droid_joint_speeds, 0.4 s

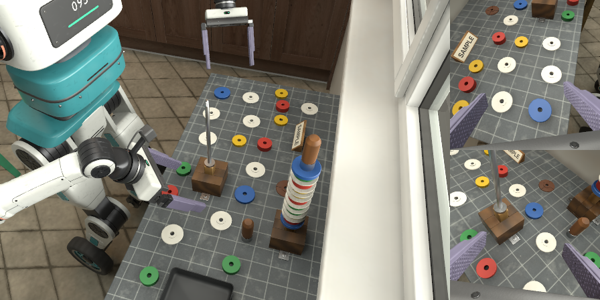R joints 31 51 -40 119 -115 64 -7, 471 -127 125, 37 53 -77, 82 -57 0, 128. L joints -32 49 36 122 -90 78 -49, 350 340 125, 37 -53 -76, -82 -58 0, 128. Torso joints 345. Base. Camera 792 -547 870, -30 57 -76, 89 46 0

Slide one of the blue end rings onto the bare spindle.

[-0.01, 0.01, 0.00, 0.00, 0.01, 0.00, -0.01, 0.00, 0.00, 0.00, -0.01, 0.00, 0.00, 0.00, 0.01, 0.00, 0.000, 0.000, 0.000, 0.131]
